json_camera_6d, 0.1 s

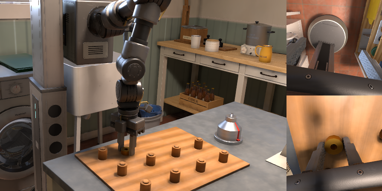R -57 182 1103, -6 95 31, 79 23 -57, 37. L -62 -257 1688, -6 95 30, 53 29 -80, 110. Base. Camera 536, 6 -95 -30
{"right": {"position": [-0.057, 0.182, 1.103], "rotation": [0.611, -0.210, 0.763, 0.789, 0.229, -0.569], "gripper": 0.037}, "left": {"position": [-0.062, -0.257, 1.688], "rotation": [0.847, -0.115, 0.519, 0.528, 0.288, -0.799], "gripper": 0.110}, "base": [0.000, 0.000, 0.000]}

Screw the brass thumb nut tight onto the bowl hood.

{"right": {"position": [-0.057, 0.181, 1.103], "rotation": [0.611, -0.210, 0.764, 0.790, 0.229, -0.569], "gripper": 0.025}, "left": {"position": [-0.062, -0.257, 1.689], "rotation": [0.847, -0.115, 0.519, 0.529, 0.287, -0.799], "gripper": 0.110}, "base": [0.000, 0.000, 0.000]}
